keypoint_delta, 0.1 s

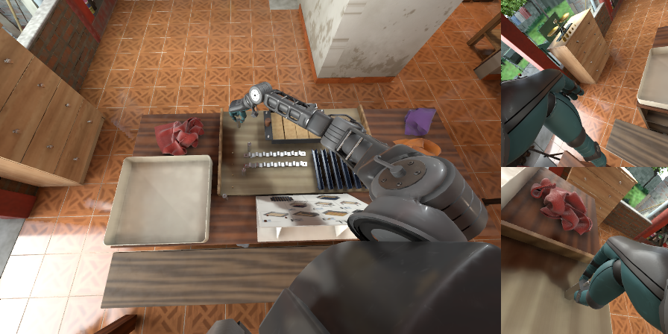R -62 752 558, 0 100 0, -96 0 28, 6, tips 15 30 124, 16 59 126, 6 43 73, -10 40 65. L -507 336 -254, 0 100 0, 77 0 -64, 96, tips 15 12 123, 21 -106 124, 4 -106 125, -13 -107 122. Base. Head -50 68. Camera 1659, 0 93 37, 100 0 0

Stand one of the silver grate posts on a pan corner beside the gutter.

R500499500494499502506499498t502519494i503484494m500500497r500500497 L500500500 B500500500
